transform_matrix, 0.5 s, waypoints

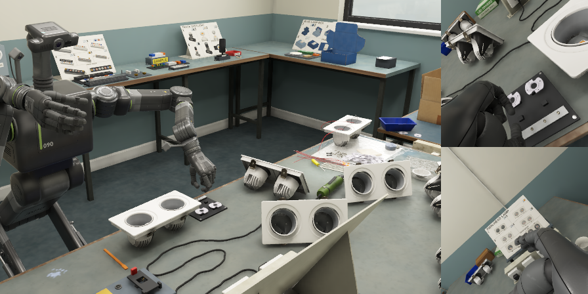R 529 -152 1241, 56 80 -21, 81 -58 -4, 96, tips 15 -12 123, 21 106 124, 4 106 125, -13 107 122, -28 104 102. L 464 324 813, -2 0 -100, -100 6 2, 5, tips 17 -32 106, 18 -62 108, 7 -43 74, -10 -40 66, -22 -39 59. Base. Camera 1499 -721 1572, -62 69 -37, 74 67 1
right matrix: 0.152 0.815 0.559 0.529 0.151 -0.578 0.802 -0.152 0.977 -0.037 -0.211 1.241; gripper: 0.096; thumb: 0.015 -0.012 0.123; index: 0.021 0.106 0.124; middle: 0.004 0.106 0.125; ring: -0.013 0.107 0.122; little: -0.028 0.104 0.102
left matrix: -0.065 -0.998 -0.021 0.464 -0.998 0.065 0.004 0.324 -0.003 0.022 -1.000 0.813; gripper: 0.005; thumb: 0.017 -0.032 0.106; index: 0.018 -0.062 0.108; middle: 0.007 -0.043 0.074; ring: -0.010 -0.040 0.066; little: -0.022 -0.039 0.059
base: 0.000 0.000 0.000

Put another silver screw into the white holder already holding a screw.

right matrix: 0.152 0.815 0.560 0.530 0.151 -0.579 0.801 -0.151 0.977 -0.037 -0.210 1.241
left matrix: -0.065 -0.998 -0.003 0.453 -0.998 0.065 0.001 0.319 -0.001 0.003 -1.000 0.806; gripper: 0.006; index: 0.017 -0.063 0.107; middle: 0.006 -0.043 0.074; little: -0.021 -0.039 0.059
